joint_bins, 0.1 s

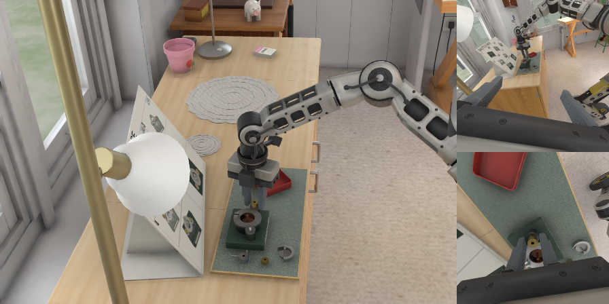R joints -54 141 24 70 -47 68 120, 522 -395 74, 0 0 -100, -91 42 0, 25. L joints 42 48 -6 99 -56 88 -71, 425 202 253, 5 -96 -27, -90 7 -44, 110. Torso joints 217. Base. Camera 487 714 1015, 7 -81 -58, -100 -4 -5

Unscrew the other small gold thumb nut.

127 128 129 127 126 129 168 59 128 128 128 128 128 128 128 255 128 128 128 128
